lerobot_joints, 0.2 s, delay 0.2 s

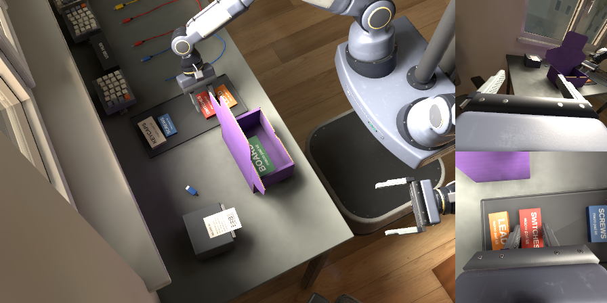R joints 12 56 -7 61 16 68 66, 598 -244 19, -1 50 -87, 100 2 0, 43. L joints 71 16 3 140 89 78 14, 354 328 164, 93 -35 -7, -34 -93 14, 110. Torso joints 430. Base. Camera 855 556 1431, -16 -40 -90, -89 45 -4
{"right_j1.pos": 11.7, "right_j2.pos": 55.5, "right_j3.pos": -6.8, "right_j4.pos": 60.7, "right_j5.pos": 16.2, "right_j6.pos": 68.2, "right_j7.pos": 66.4, "right_grip.pos": 39, "left_j1.pos": 70.6, "left_j2.pos": 15.7, "left_j3.pos": 3.4, "left_j4.pos": 140.1, "left_j5.pos": 89.4, "left_j6.pos": 77.5, "left_j7.pos": 13.7, "left_grip.pos": 100, "t1.pos": 430.3, "forward.pos": 0.0, "left.pos": 0.0, "turn_left.pos": 0.0}

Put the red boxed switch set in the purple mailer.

{"right_j1.pos": 11.4, "right_j2.pos": 52.2, "right_j3.pos": -7.1, "right_j4.pos": 60.5, "right_j5.pos": 15.8, "right_j6.pos": 71.8, "right_j7.pos": 67.3, "right_grip.pos": 37, "left_j1.pos": 70.6, "left_j2.pos": 15.6, "left_j3.pos": 3.4, "left_j4.pos": 140.1, "left_j5.pos": 89.3, "left_j6.pos": 77.6, "left_j7.pos": 13.7, "left_grip.pos": 100, "t1.pos": 430.3, "forward.pos": 0.0, "left.pos": 0.0, "turn_left.pos": 0.0}
